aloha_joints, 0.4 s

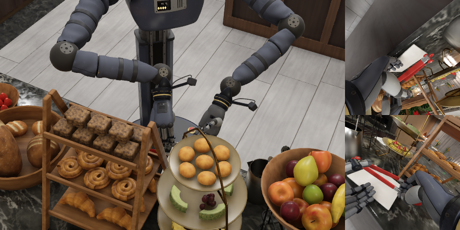R joints 77 37 -103 113 -162 83 -66, 567 -134 116, 30 5 -95, 90 -36 27, 0, tips 17 39 124, 21 54 126, 4 51 124, -12 49 120, -27 49 109. L joints 69 32 -105 97 -7 -20 -92, 594 -28 118, 67 -72 18, -7 18 98, 81, tips 15 0 124, 21 -95 125, 5 -96 125, -13 -95 121, -28 -95 107. Torso joints 784. Camera 1524 -438 1249, -67 22 -71, 30 95 1
[1.204, 0.561, -1.830, 1.692, -0.120, -0.352, -1.598, 0.84, 0.015, 0.000, 0.124, 0.021, -0.095, 0.125, 0.005, -0.096, 0.125, -0.013, -0.095, 0.121, -0.028, -0.095, 0.107, 1.348, 0.654, -1.801, 1.979, -2.826, 1.448, -1.152, 0.00, 0.017, 0.039, 0.124, 0.021, 0.054, 0.126, 0.004, 0.051, 0.124, -0.012, 0.049, 0.120, -0.027, 0.049, 0.109, 0.784]

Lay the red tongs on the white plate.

[1.226, 0.754, -1.844, 1.874, -0.145, -0.340, -1.609, 0.84, 0.015, 0.000, 0.124, 0.021, -0.095, 0.125, 0.004, -0.094, 0.125, -0.013, -0.095, 0.122, -0.028, -0.095, 0.107, 1.348, 0.654, -1.800, 1.981, -2.828, 1.450, -1.150, 0.00, 0.012, 0.061, 0.114, 0.020, 0.039, 0.119, 0.004, 0.046, 0.122, -0.011, 0.045, 0.119, -0.027, 0.049, 0.109, 0.784]
